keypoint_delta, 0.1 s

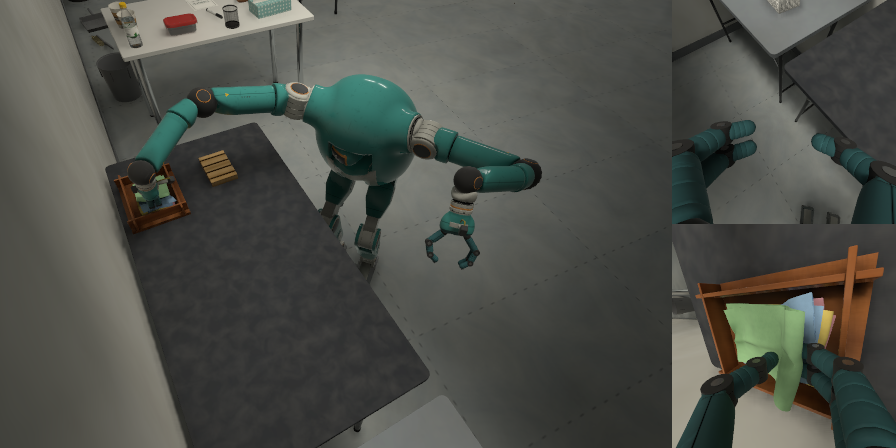R -580 1068 953, -24 88 41, 42 47 -78, 11, tips 0 -15 145, 12 14 147, -12 14 146. L 349 948 630, -11 82 -57, -98 0 19, 56, tips 0 37 134, 12 -36 136, -12 -36 136. Base. Camera 1136, 3 78 62, 100 -4 0

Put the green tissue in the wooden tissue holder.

R496494508502506496516512469t500493500i500507500m500508500 L500500500t500501500i500500499m500500500 B500500500
